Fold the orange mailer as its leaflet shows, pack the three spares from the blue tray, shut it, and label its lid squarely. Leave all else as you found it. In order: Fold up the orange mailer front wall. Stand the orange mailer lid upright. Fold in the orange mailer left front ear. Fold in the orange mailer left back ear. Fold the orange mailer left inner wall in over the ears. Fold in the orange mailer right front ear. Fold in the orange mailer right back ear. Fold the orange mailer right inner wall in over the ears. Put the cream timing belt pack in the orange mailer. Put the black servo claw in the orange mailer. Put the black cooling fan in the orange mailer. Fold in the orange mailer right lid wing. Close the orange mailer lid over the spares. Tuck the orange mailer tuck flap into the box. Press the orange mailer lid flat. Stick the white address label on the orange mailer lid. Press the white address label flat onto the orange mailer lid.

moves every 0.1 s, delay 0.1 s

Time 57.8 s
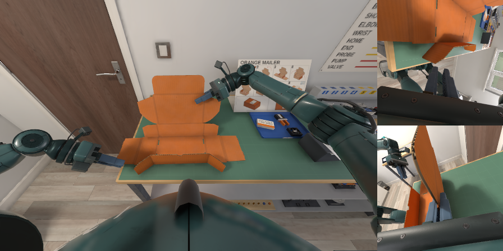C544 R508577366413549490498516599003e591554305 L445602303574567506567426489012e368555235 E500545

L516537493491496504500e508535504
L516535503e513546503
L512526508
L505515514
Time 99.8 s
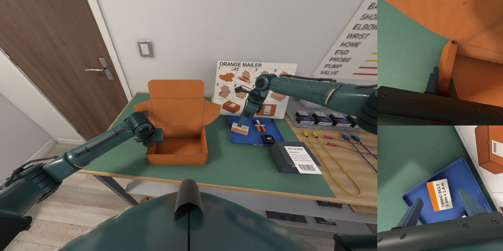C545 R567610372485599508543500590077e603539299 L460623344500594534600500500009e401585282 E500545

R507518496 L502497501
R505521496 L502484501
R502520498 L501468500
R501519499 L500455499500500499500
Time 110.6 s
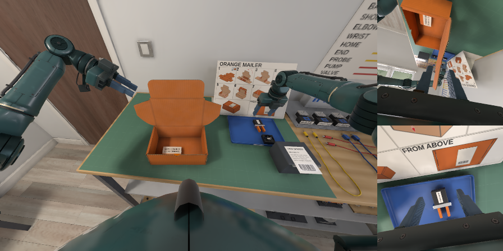C545 R599610384501599517600500496069e601540300 L451559355579561500500500600032e391558290 E500545

hold
R500510496500500500505
R499519492
R499521493e503504498
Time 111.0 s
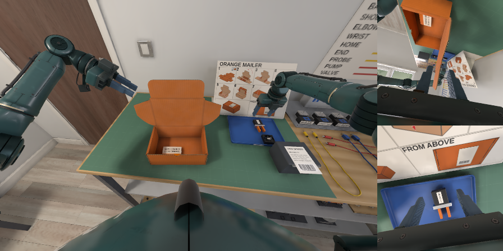C545 R599611383501599517600500496070e602541300 L451559355579561500500500600032e391558290 E500545

R499519497
R499519499
R500519500
R500511500
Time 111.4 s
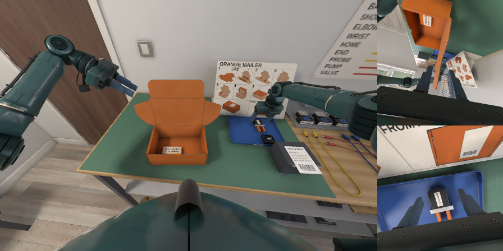C545 R599619381501599517600500496074e602544300 L451559355579561500500500600032e391558290 E500545

hold
R500499500
hold
R500500500500500500460
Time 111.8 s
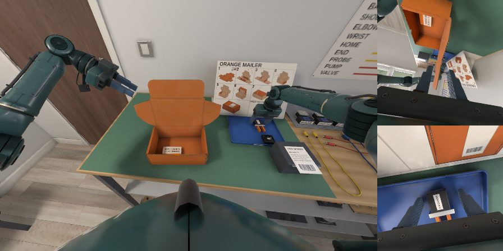C545 R599623381501599517600500496074e601546300 L451559355579561500500500600032e391558290 E500545

R500500500500500500460
R500500500500500500460
R500500500500500500460
R500500500500500500460
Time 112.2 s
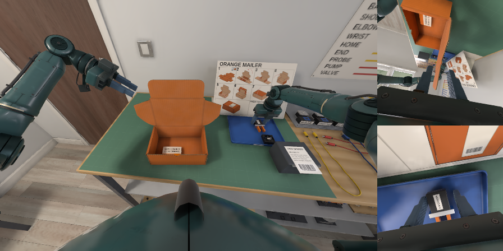C545 R599623381501598517600500496051e601546300 L451559355579561500500500600032e391558290 E500545

R500500500500500500460
R500500500500500500490
R500500500500500500490
R500500500500500500490
hold
R500498500
R500485500
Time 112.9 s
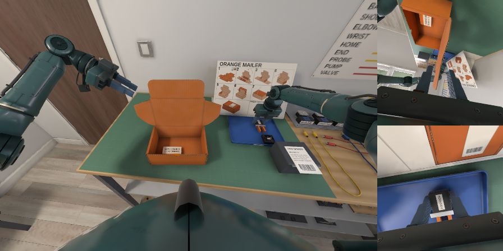C545 R599623381501598517600500496039e601546300 L451559355579561500500500600032e391558290 E500545

R499470499
R492461493
R484461484
R472471472499499500500e519472483
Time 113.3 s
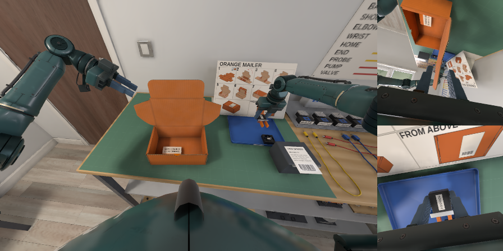C545 R596610379501598518600500496039e605540298 L451559355579561500500500600032e391558290 E500545

R462483463e518478482
R456488457e517484481
R454488455e512488486
R454488455499499500500e507488490
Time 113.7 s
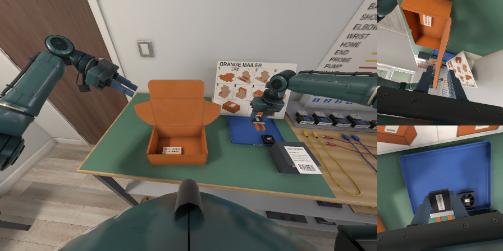C545 R582603365501598518600499497039e613530290 L451560355579561500500500600032e391558290 E500545

R453488456e503488494
R451489458e497490501
R449490463e490489508
R444492472499499500500e478489519
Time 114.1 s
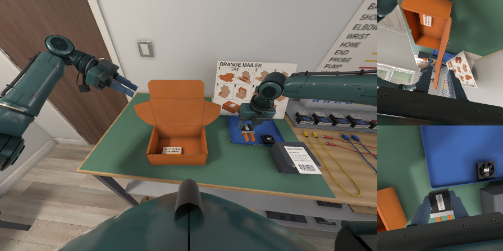C545 R559597344501598518600499497039e615525287 L451560355579561500500500600032e391558290 E500545

R440494482e468490527
R437496495500499501500e457493532
R437498504e450496532
R437499509e447499529
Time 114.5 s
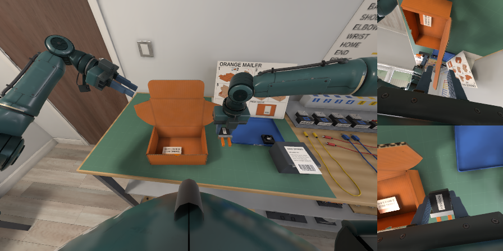C545 R532595338501599517600499499039e601520298 L451560355579561500500500600032e391558290 E500545

R439500511500499500500e445502525
R448501510e452503518
R459504508
R474514506
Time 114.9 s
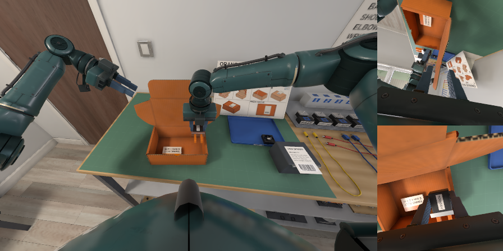C545 R507595342501599517600499499039e578521309 L451560355579561500500500600032e391558290 E500545

R486526504
R495538502
R499546500e493522504
R500543500
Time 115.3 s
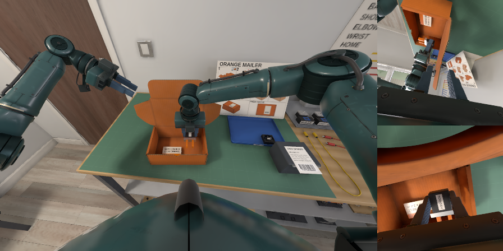C545 R501608343501599517600499499039e569528312 L451559355579561500500500600032e391558290 E500545

R500534500
R500525499
R501519499
R500510500
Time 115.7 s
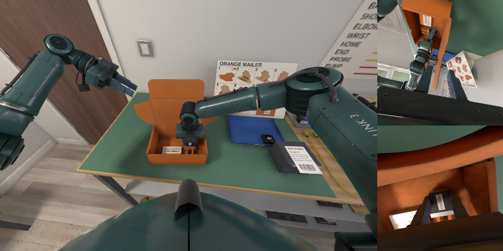C545 R501622343501599517600499499039e566536313 L451559355579561500500500600032e391558290 E500545

hold
hold
R500501500500500500515
R500501500500500500508
hold
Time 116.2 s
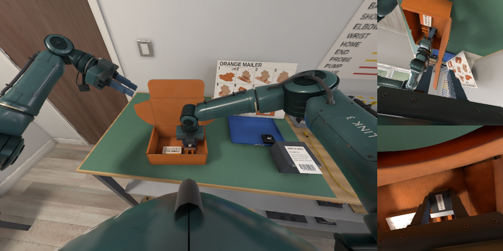C545 R501624343500599517600500499041e566538313 L451559355579561500500500600032e391558290 E500545

hold
R501497500
R501485500
R500474501
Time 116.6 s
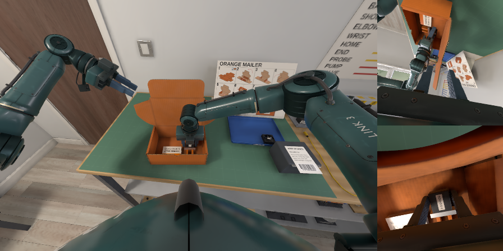C545 R501623343500599517600500499047e566537313 L451559355579561500500500600032e391558290 E500545

R499481500e502486499
R500494500
hold
hold
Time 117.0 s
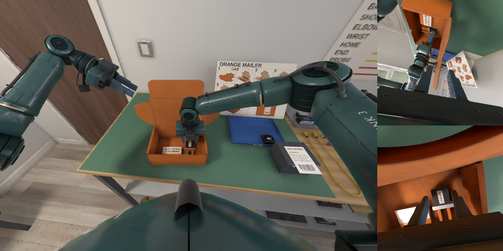C545 R501616343500598517600500500047e567533313 L451559355579561500500500600032e391558290 E500545

R500484500500500500508
R500466500
R503455500
R509455498
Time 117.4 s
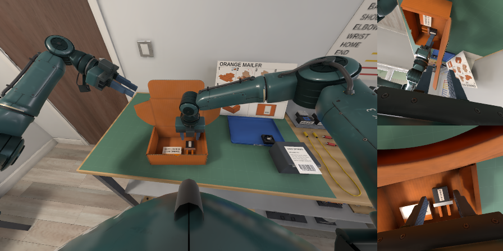C545 R501609343500598517600500500055e569529312 L451560355579561500500500600032e391558290 E500545

R523468496500501500500e524479491
R539484493e536485487
R553494489499501500500e548492482
R562498488499502500500e555497476
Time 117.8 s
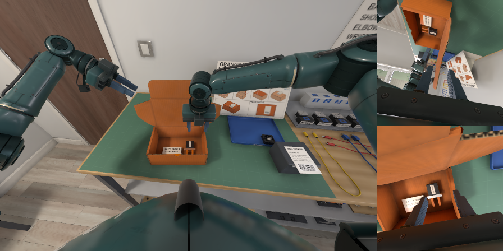C545 R512595342500598518600500499055e580521308 L451560355579561500500500600032e391558290 E500545

R565500489e557500470
R565501491500502500500e553504466
R565502498e548508464
R565504505499502499500e542510464
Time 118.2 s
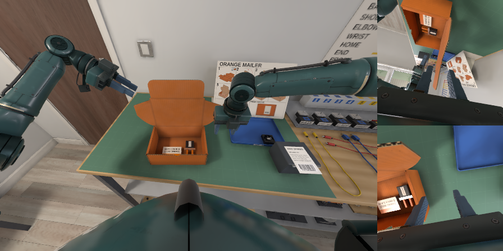C545 R536594337500598517600500497055e605521295 L451559355579561500500500600032e391558290 E500545

R564505512499503499500e532509468
R563506518e524509473
R562506523500502500500e518508478
R561507525500503500500
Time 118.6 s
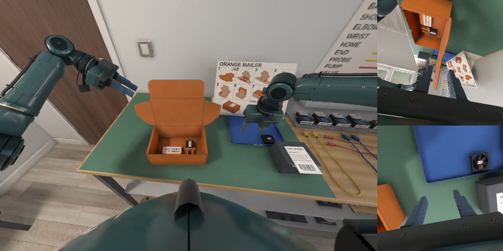C545 R568596342501599517600500493055e620525281 L451559355579561500500500600032e391558290 E500545

R557507523
R551507521500502499500
R539510516
R527515511501501499500
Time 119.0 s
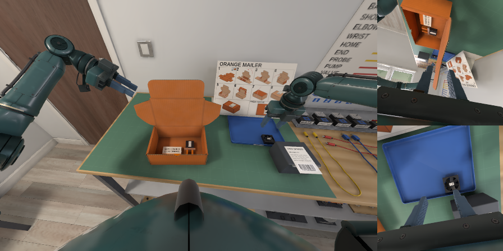C545 R593599352501599516599500490055e624529276 L451559355579561500500500600032e391558290 E500545

R514523505
R504526500e498505504
R500517499
hold
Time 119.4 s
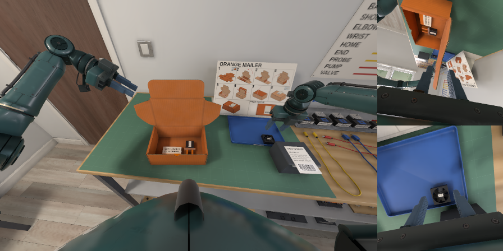C545 R601609355502599517599500489055e623532277 L451559355579561500500500600032e391558290 E500545

R500501500
hold
R500502499500500500517
R500509496500499500500
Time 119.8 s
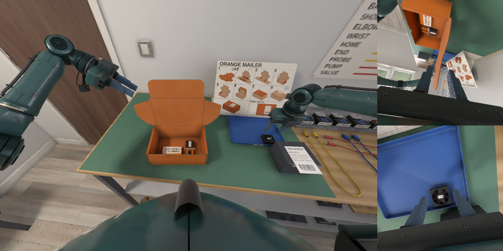C545 R601610355502598517599499489055e623532277 L451559355579561500500500600032e391558290 E500545

R500518492500498500500
R500521494
R501520497
R500519500
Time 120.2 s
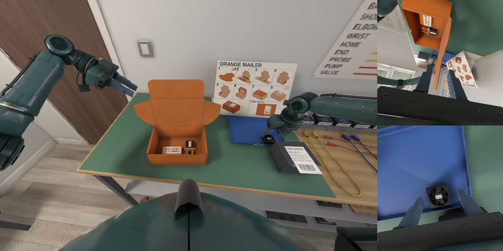C545 R601618352502598517600499491072e624535277 L451559355579561500500500600032e391558290 E500545

R500517500
R500510500
R500503500
hold
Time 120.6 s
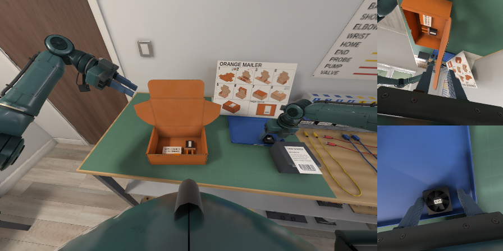C545 R601623352502599517600499491072e623537278 L451559355579561500500500600032e391558290 E500545

hold
R500500500500500500460
R500500500500500500460
R500500500500500500460
R500500500500500500460
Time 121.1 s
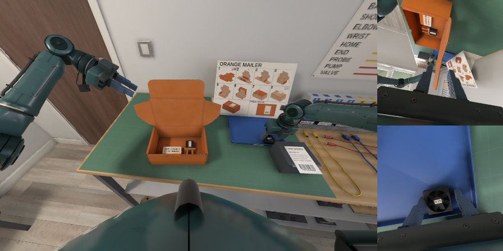C545 R601623352502598517600499491057e623537278 L451559355579561500500500600032e391558290 E500545

R500500500500500500460
R500500500500500500490
R500500500500500500490
R500500500500500500490
R500492500
R500476500
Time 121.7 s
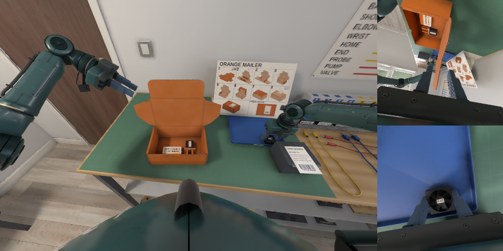C545 R601623352502598517600499491049e623537278 L451559355579561500500500600032e391558290 E500545

R494463498e504485492
R482459494500499500500e503483493
R467465489e501486496
R452475483499498500500e497490503
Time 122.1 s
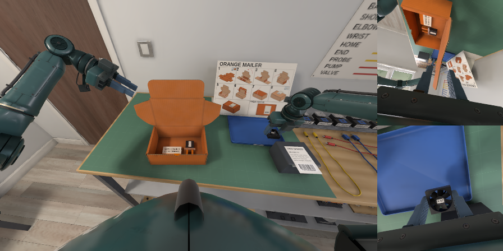C545 R598610351502598518600499491049e624532275 L451559355579561500500500600032e391558290 E500545

R442483480e493489509
R439485479499498500500e488489516
R438486480e484487520
R437487482500498501500e478486525
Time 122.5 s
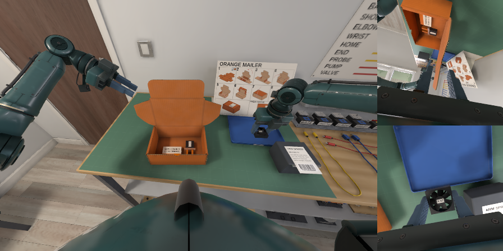C545 R574600343502598517600499494049e621527279 L451559355579561500500500600032e391558290 E500545

R436489487500498501500e471486530
R435491494500498500500
R434494500
R434497506500499501500
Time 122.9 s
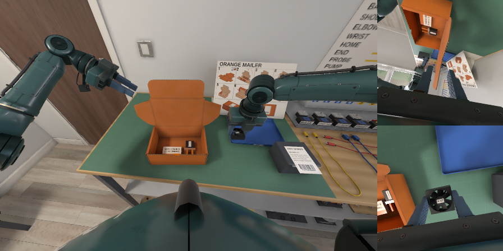C545 R545595337502598517600499496049e608521292 L451559355579561500500500600032e391558290 E500545

R434499511500499501500e444497532
R435500513e442499527
R435500514500499500500e440503522
R434500514e439507517
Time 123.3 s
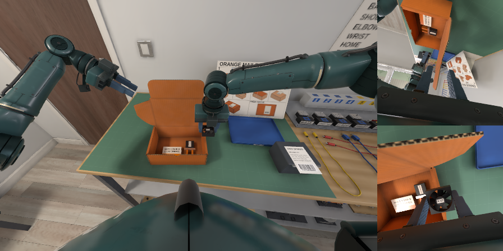C545 R516595341501599517600499497049e584520307 L451559355579561500500500600032e391558290 E500545

R438500513501499501500e442507511
R446500511
R460506509501499501500
R474517507
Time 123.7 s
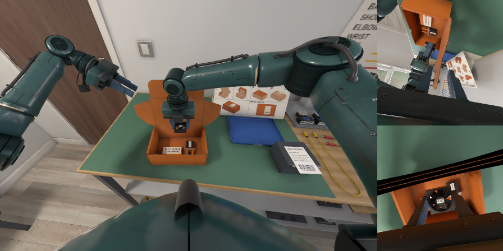C545 R489595345501599517600499498049e558524312 L451560355579561500500500600032e391558290 E500545

R486530505
R496542502e489522502
R500546500
R501542500
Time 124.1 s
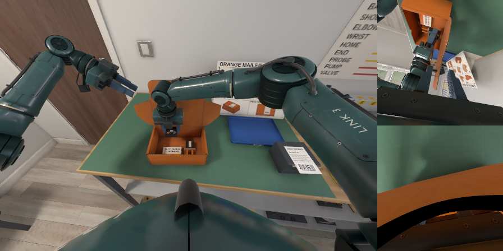C545 R481607347500599517600500499049e549532313 L451560355579561500500500600032e391558290 E500545

R500534500
R500524500
R501514500
R501506500
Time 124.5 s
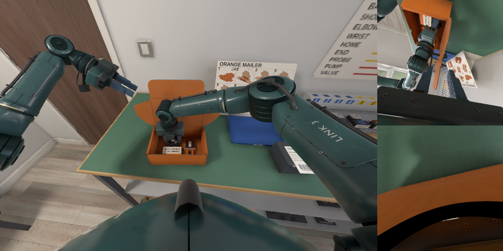C545 R481622347500599517600500499049e547541313 L451560355579561500500500600032e391558290 E500545

hold
hold
R500501500500500500514 L500500501500500500503
R500501500500500500513
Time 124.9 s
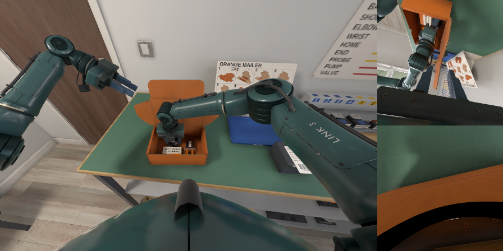C545 R481624347500599517600500499049e547542313 L451559355579561500500500600032e391558290 E500545

L500500500
hold
R500491499
R500476495e503481501 Le500500500
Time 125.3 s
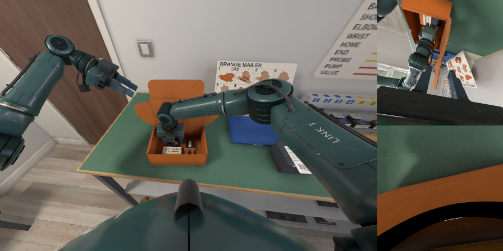C545 R481624347500599517600500499062e547542313 L451559356579561500500500600035e391558290 E500545

R500462487
R500453477
R506452471497502502500
R517456472493505505500e534475498
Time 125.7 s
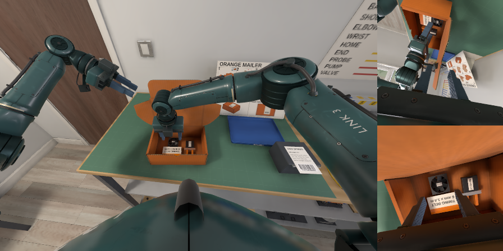C545 R481606339499599517600501499062e550531313 L451560356579561500500500600035e391558290 E500545

R530467478487509511500e554486496 L506504500
R543481486481514516500 L515512499
R550489492478516519500 L523519499
R551491494477517520500 L526521500
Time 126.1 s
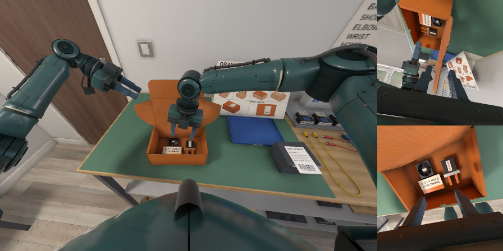C545 R494594332486599501598514485062e573526311 L454562355579561500500500600035e392560290 E500545

R551490495477517519500 L526521500
R551490495477516519500e559524467 L526521499
R551490496477516520500e552520464 L526520500
R551489497478517520500 L526520500
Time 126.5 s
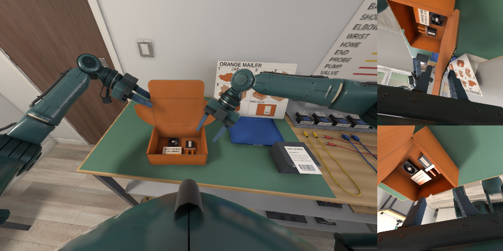C545 R519589329450583474580532450062e603537299 L467572355579561500500500600035e395565291 E500545

R545488501478517519500 L519515500
R536490507478517519500
R525492515479517519500 L501501500
R515494522480518519500e503524492
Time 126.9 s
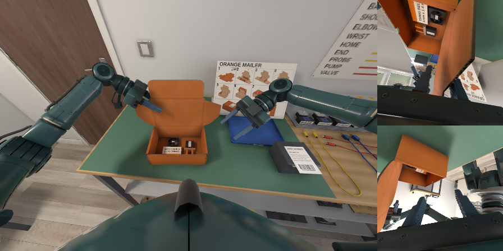C545 R537584331421553469553531421062e618545285 L473577355579561500500500600035e398568292 E500545

R507495527480519519500e498531495
R503497530480519519500e493536498
R500497536481519519500e488537501
R500497544482519518500e481537505
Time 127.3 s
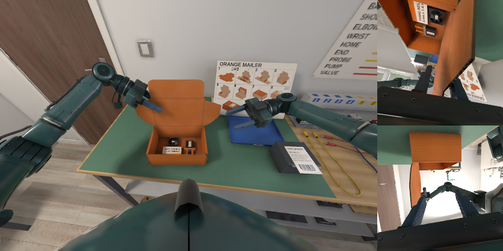C545 R541582343403519483520515403062e618557282 L473577355579561500500500600035e398568292 E500545

R500498549486515514500e472532515
R500499551493508507500e460522528
R498500547497503502500e454509535
R495500534e460499530
